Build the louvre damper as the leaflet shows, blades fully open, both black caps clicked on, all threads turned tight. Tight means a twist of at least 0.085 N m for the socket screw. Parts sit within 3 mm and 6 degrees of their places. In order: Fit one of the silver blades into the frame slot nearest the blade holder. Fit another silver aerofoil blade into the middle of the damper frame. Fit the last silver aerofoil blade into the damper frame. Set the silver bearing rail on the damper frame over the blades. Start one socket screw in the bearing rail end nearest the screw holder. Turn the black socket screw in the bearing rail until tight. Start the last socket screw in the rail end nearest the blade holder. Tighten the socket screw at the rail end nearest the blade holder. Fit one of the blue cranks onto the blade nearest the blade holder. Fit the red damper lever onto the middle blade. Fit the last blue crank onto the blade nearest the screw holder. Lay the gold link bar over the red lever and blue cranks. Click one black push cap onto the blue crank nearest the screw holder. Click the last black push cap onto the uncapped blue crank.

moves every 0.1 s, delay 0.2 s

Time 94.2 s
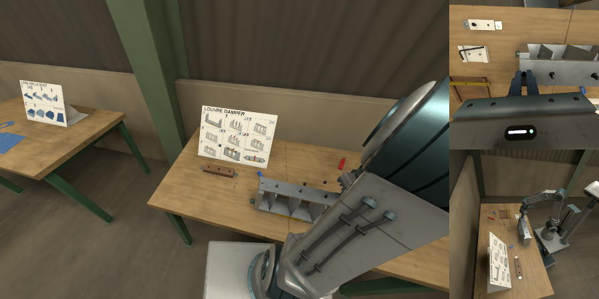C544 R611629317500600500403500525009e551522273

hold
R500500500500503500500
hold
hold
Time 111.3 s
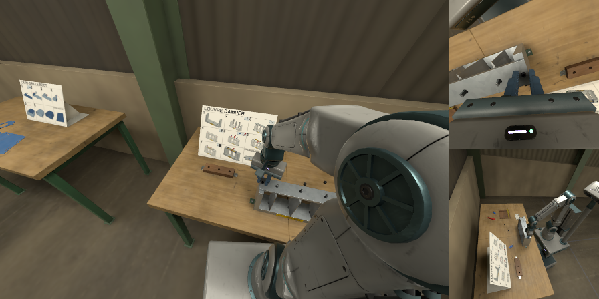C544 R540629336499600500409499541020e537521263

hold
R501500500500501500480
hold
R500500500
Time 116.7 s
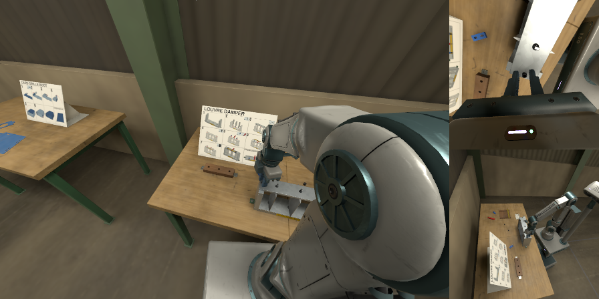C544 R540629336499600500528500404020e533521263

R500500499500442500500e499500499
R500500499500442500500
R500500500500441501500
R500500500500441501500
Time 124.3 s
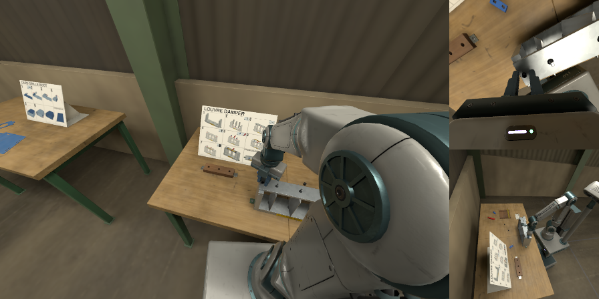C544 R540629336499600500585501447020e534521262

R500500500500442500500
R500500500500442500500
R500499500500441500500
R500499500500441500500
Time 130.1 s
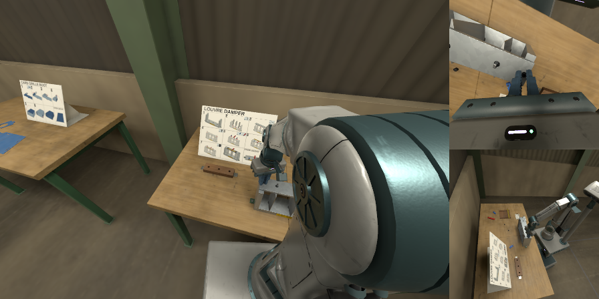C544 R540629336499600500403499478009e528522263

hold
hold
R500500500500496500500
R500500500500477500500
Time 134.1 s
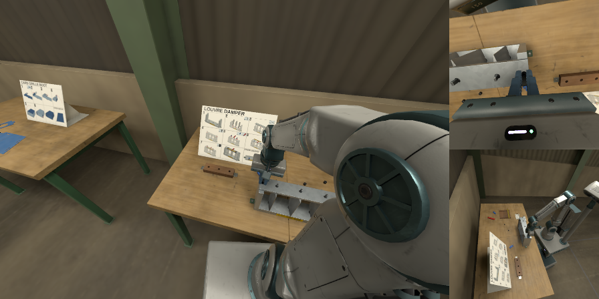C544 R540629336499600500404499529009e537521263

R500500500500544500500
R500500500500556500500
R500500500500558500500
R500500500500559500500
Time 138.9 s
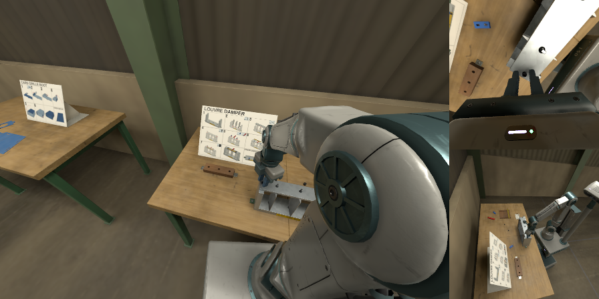C544 R540629336499600500540500409020e533521263

R500500500500441500500
R500500500500441500500
R500500500500441500500
R500500500500440500500
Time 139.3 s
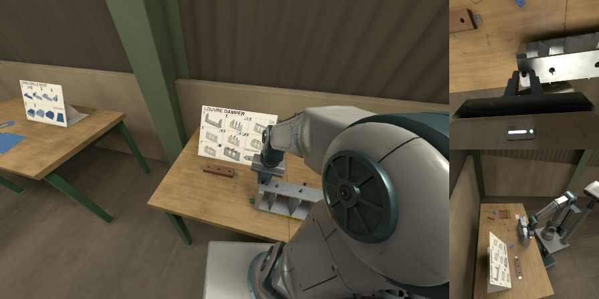C544 R540629336499600500598501479020e534521262

R500499500500440500500
R500499500500440500500
R500500500500441500500
R500501500500441500500
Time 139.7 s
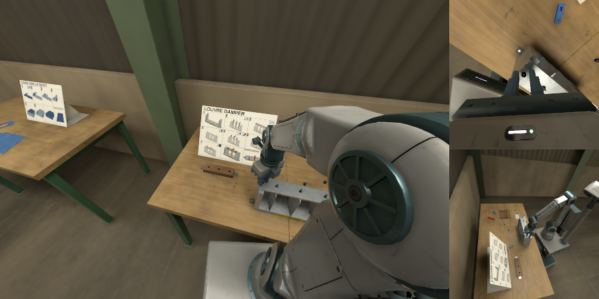C544 R540629336499600500581500558020e536521262

R500501500500441500500
R500501499500444500500
R500500500500463500500
hold
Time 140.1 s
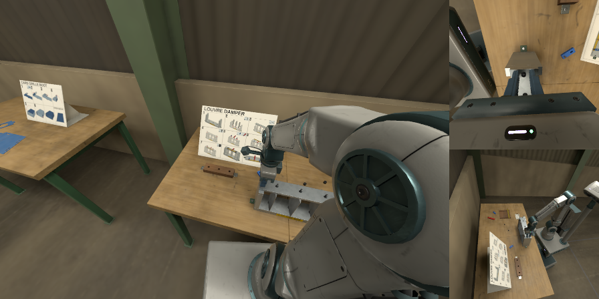C544 R540629336499600500522500598020e537521262

hold
R500500500500500500480
hold
hold
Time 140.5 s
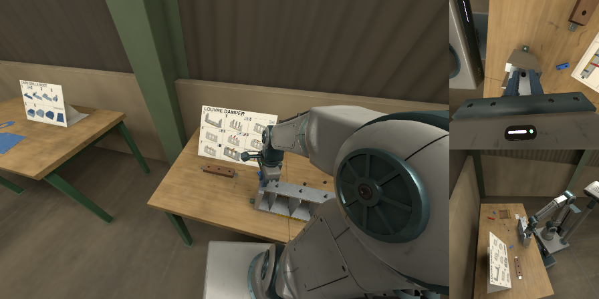C544 R540629336499600500490500599020e537521263

hold
R500500501500504500500
R500500501500523500500e495500500
R500500501500545500500
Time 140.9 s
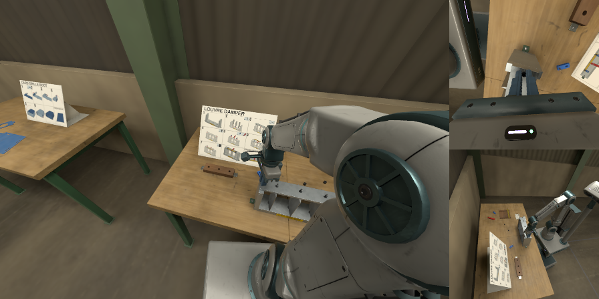C544 R540629336499600500490500599008e537521263

R500500501501557500500
R500500501500560500500
R500500501500560500500
R500500501500560500500
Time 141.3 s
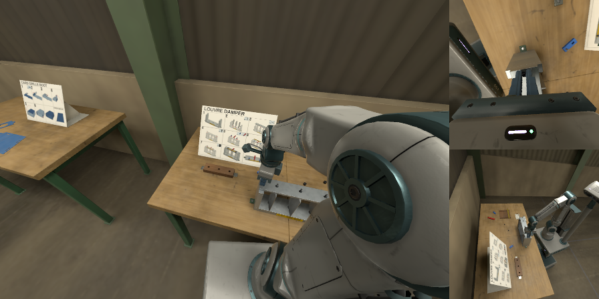C544 R540629336499600500548500588008e536521263

R500500501500560500500
R500500501500560500500
R500500501500560500500
R500500501500560499500
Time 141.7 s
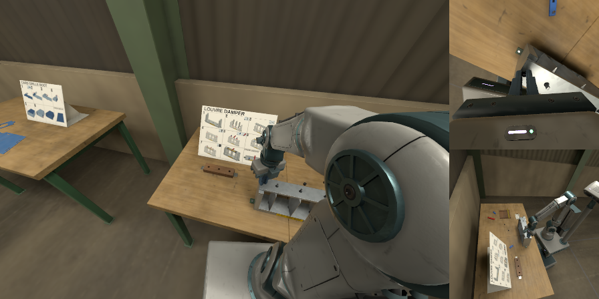C544 R540629336499600500597501523008e535521263

R500500501500560499500
R500500501500560500500
R500501500501560500500
R500501500501560500500
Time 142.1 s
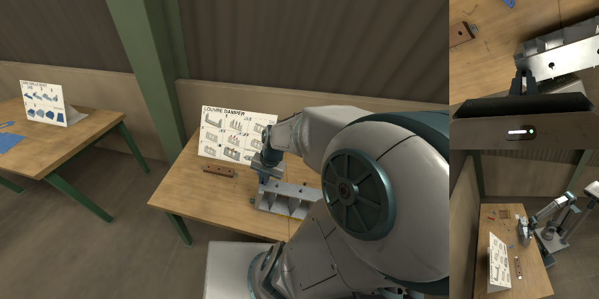C544 R540629336500600499582500443008e534521263

R500501500500560500500
R500501500500560500500e494501502
R500501500500560500500
R500501500500560499500
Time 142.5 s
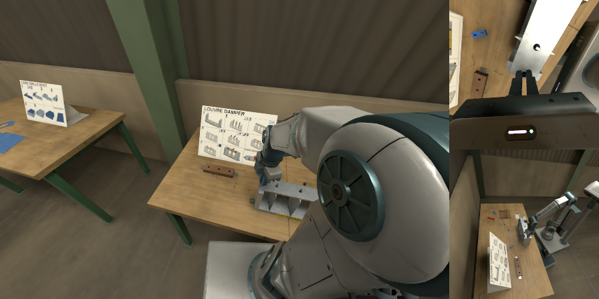C544 R540629336499600500513500401008e533521263

R500501500500560500500
R501501500500560500500
R501501500500560500500
R501501500499556500500
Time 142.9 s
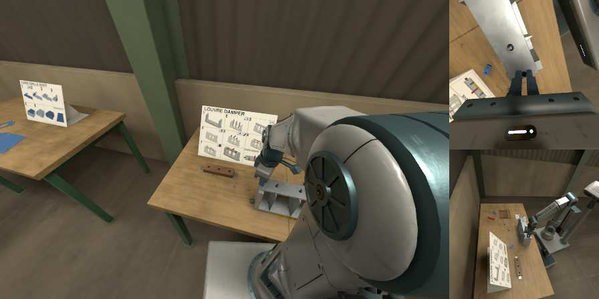C544 R540629336499600500435500424009e531521263

R500501500499536500500
R500501500500516500500
hold
hold
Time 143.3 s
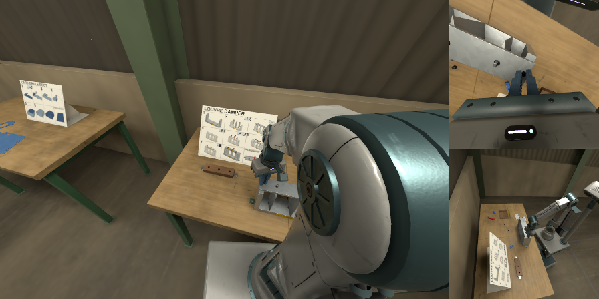C544 R540629336499600500403499476008e529522263

R500501500500500500518
hold
hold
hold
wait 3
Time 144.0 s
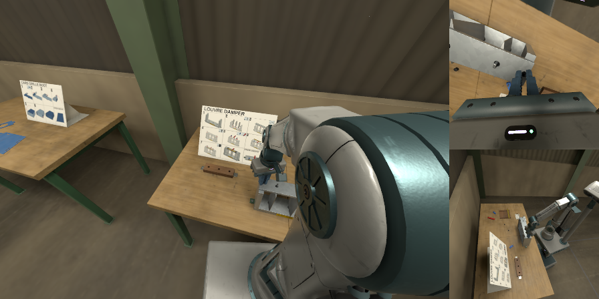C544 R540629336499600500402499478008e529522263

hold
R501498500500499500500
R500489500500498500500
R501480502500495500507
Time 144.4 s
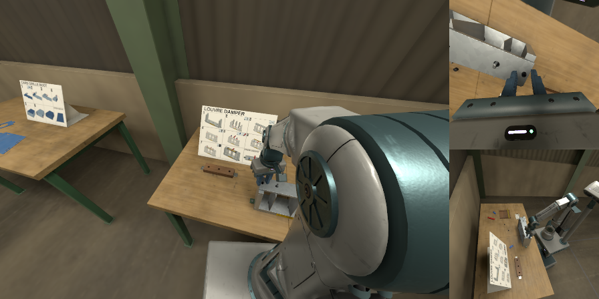C544 R540629336499600500402499478026e529522263

R502477510500483500500
R506482521499469500510
R510494532499461500500
R512506539500459500511
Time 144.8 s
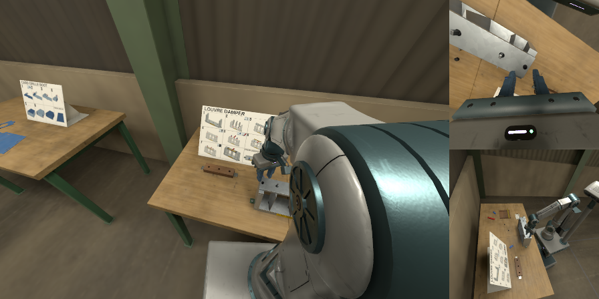C544 R541622339499600500407499462044e527522261

R512515542500458500500
R512520544500458500511
R512525544500458500500e557518551
R512530543501459501500e553523550
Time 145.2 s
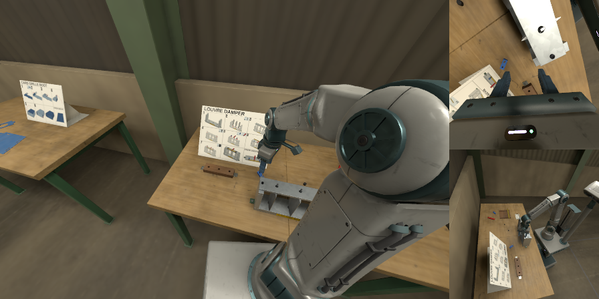C544 R545625354499600499443499418066e545522275

R511536537501461501500e546526547
R509541530501464500500e537528543
R506546521501467500500
R505547513501471500500
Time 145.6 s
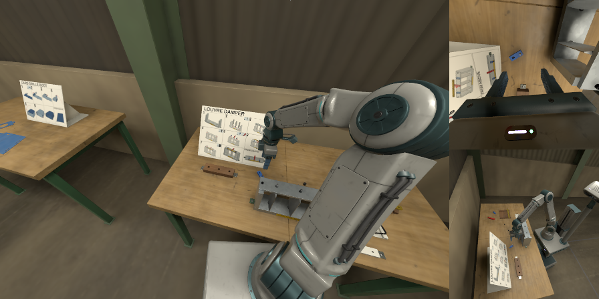C544 R549638370499600499497499400066e566531295

R502540506500480500500
R501529501500490500500
R500515500
R500505499501499500500
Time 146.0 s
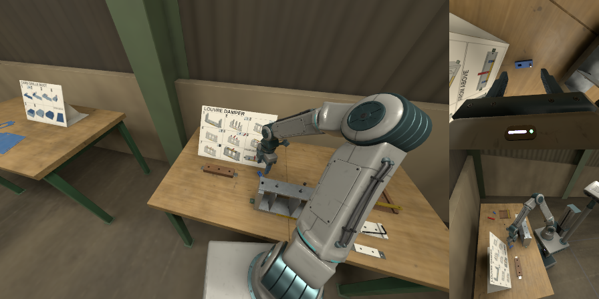C544 R551655375499600499531500405066e576541309

hold
hold
hold
R501507500
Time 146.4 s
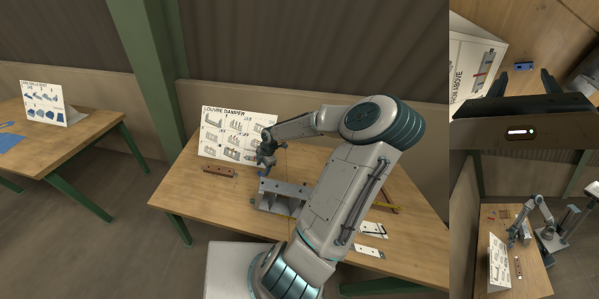C544 R551658375499600500533500406066e576543311

R501515501e504508509
R500523501e505512514
R500526500e503513515
R500523499e501511513
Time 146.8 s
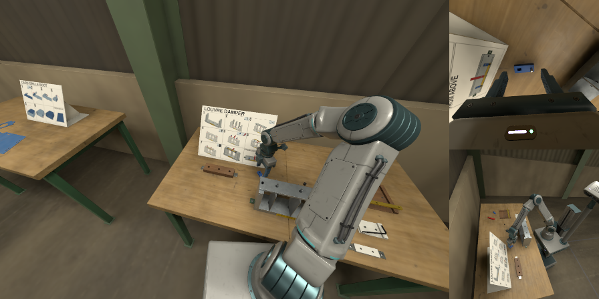C544 R551662375499600500533500406066e577544313

R500516499e501508509
R500508500
hold
R500500500
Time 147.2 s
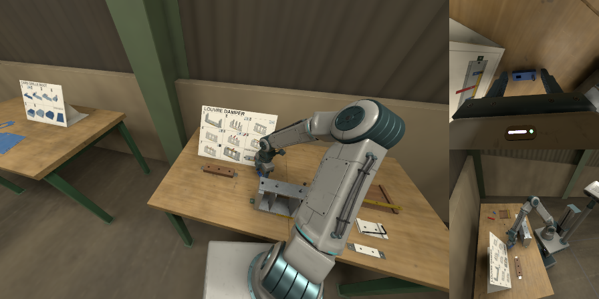C544 R551669375499600500533500406066e578548318

R500499500500501500460
R500500500500501500460
R500500500500500500460
R500500500500500500490
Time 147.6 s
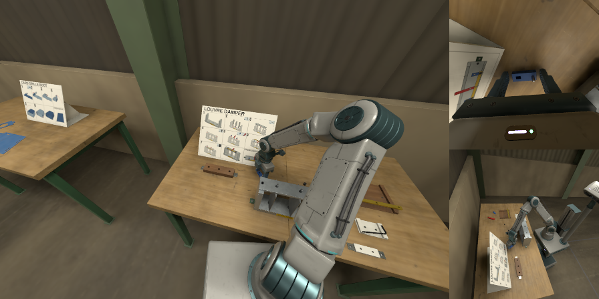C544 R551670375499600500533500405061e578549318

R500500500500500500490
R500500500500500500490
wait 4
R500490500
R500478500
R500463499500503500500
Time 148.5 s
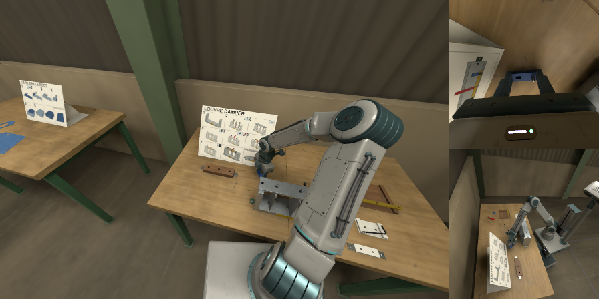C544 R551670375499600500533500405046e578549318

R500454498500506500500e494479474
R500449496500508500500e492477469
R501448493500508500500e489477468
R500449489500509500500e484476466
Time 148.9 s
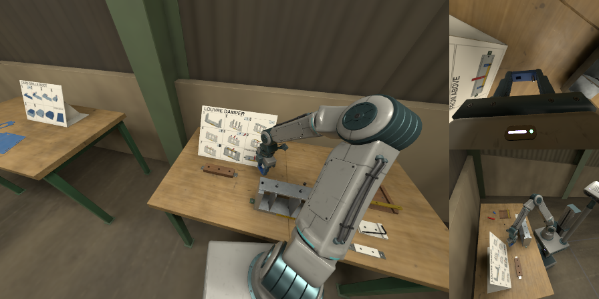C544 R551660375499600500530500405046e576542311

R500450484499511500500e480476463
R501454476499512500500e475476459
R501459470499513500500e468476455
R502468461500513500500e456477452
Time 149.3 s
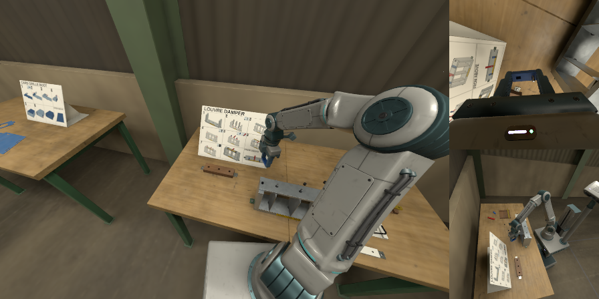C544 R551636370499600500516501401046e570532296

R502476455500513500500
R502486450499513500500
R501492448499513500500
R502497448499513500500
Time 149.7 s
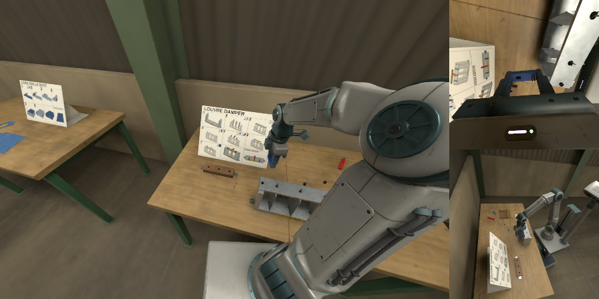C544 R552622356499600501498501400046e552523277

R502499450500513500500
R502505463500510500500
R502510478499506500500
R502509490499503500500
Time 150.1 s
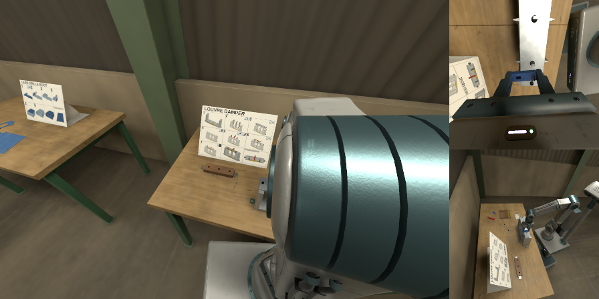C544 R553620335500600501480501402046e520523262

hold
hold
hold
hold
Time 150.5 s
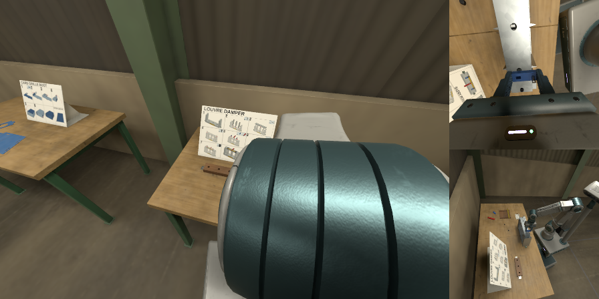C544 R554623329500600500474500404046e515524260

R500503500
R499506501
R500508501
R500506501
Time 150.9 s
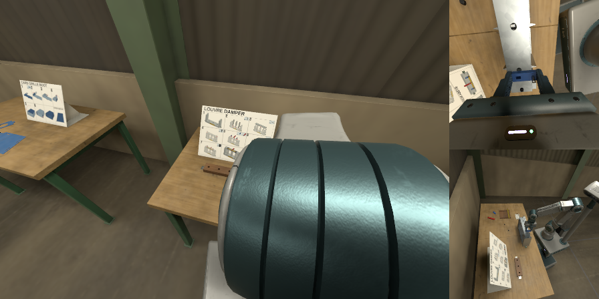C544 R554623329500600500474500404046e516524260

R500506500
R500506500
R500509500
R500510500
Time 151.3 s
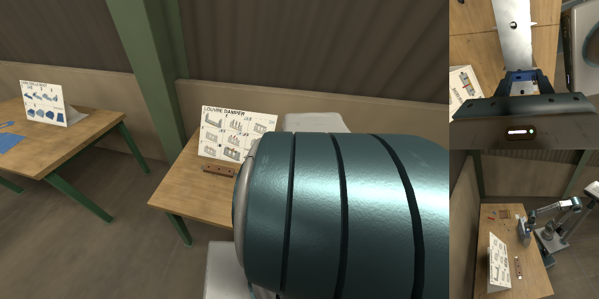C544 R553626330500600500474500404046e518524261

R500507500
R500503500
hold
hold
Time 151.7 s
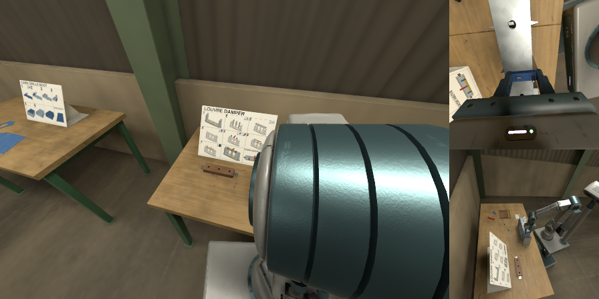C544 R553629330500600500474500403046e520523262

R500501500500500500518
hold
hold
hold
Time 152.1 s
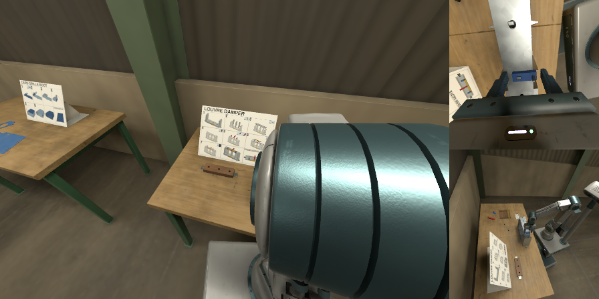C544 R553629330500600500474500403064e520523262

R500494500
R501483500e485504495
R508474504499497499500
R521470511499492498500
R535477519499488498496
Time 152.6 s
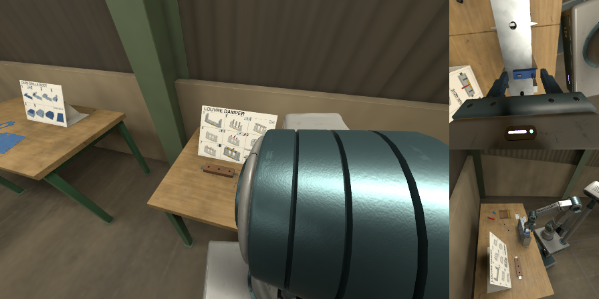C544 R554625330500600500474500403064e518524261

R545488524499486498500
R548499526499486498500
R549506526499487497500
R549509526499487497496
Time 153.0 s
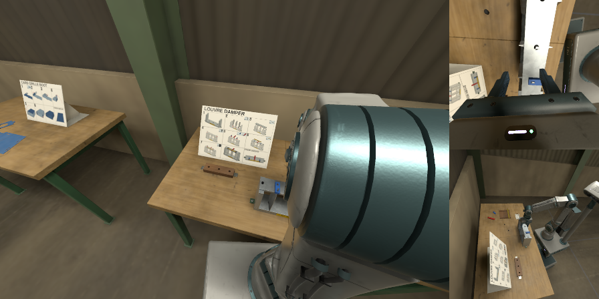C544 R566617336503600499488500401060e527522265

R548511527500487497500
R548512527500488498500
R547513526500488497500
R547514526500488497495e552517519
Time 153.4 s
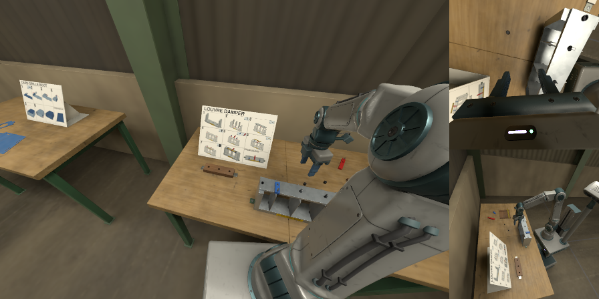C544 R585621347506600499507498400056e553522274

R547515526501488497500e549520518
R548516526501489498500
R547516526501489497500
R546516527500488497496
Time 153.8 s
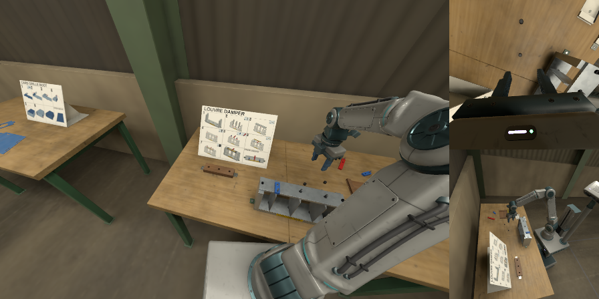C544 R607627359509600500525498403051e575529281

R546515527501488497500
R547516527501488498500
R547516526501489497500e533531518
R546516526501489497496
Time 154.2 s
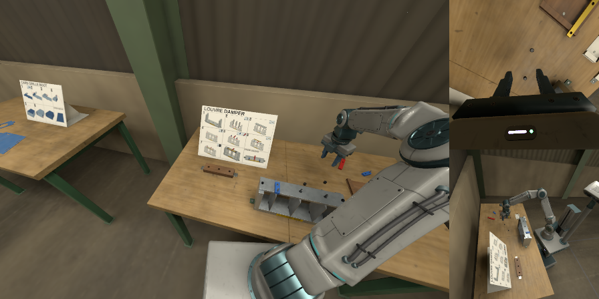C544 R626634369512599502540498408047e590539290

R546516527501488497500
R546516527501488498500
R546516527501488498500
R547517527502488497493
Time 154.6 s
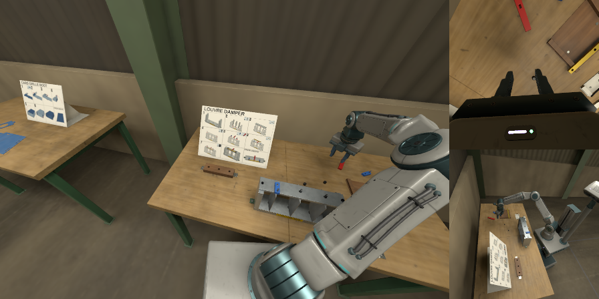C544 R645641379514599505554496416043e603553298

R546517528502488497500
R545517527502489497500
R543518526502489498500
R536519522502490498500
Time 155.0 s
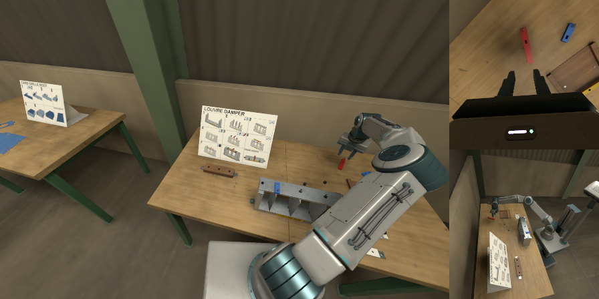C544 R664648390516598509567496426036e611570308

R522521515501493498500
R510517508
R503508503
hold
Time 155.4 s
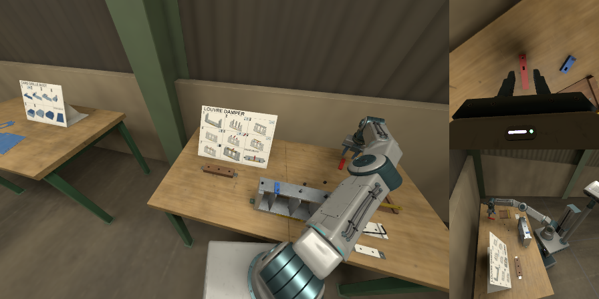C544 R676656396516598512575496434036e613591319

hold
hold
hold
hold
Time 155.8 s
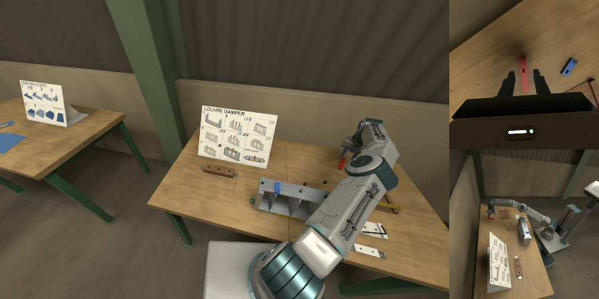C544 R677658397517598513575495434036e613593320

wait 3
R500507500
R500515500
R500524500
R500526500
R500523499e505511497
